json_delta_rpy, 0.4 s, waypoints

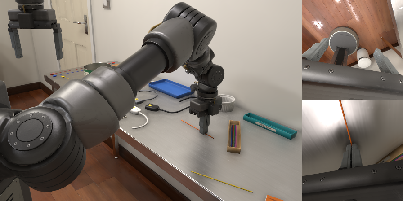R 592 -550 15, -1 1 -100, 67 -75 -1, 2. L 454 -59 308, 0 0 -100, 0 -100 0, 110. Camera -246 -455 484, 91 10 -40, 11 -99 0

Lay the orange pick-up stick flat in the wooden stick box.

{"right": {"position": {"x": -17.4, "y": -31.4, "z": 41.3}, "rotation": {"roll": -0.2, "pitch": -0.1, "yaw": -16.9}, "grip": 0.00}, "left": {"position": {"x": -0.4, "y": 0.4, "z": 0.3}}}
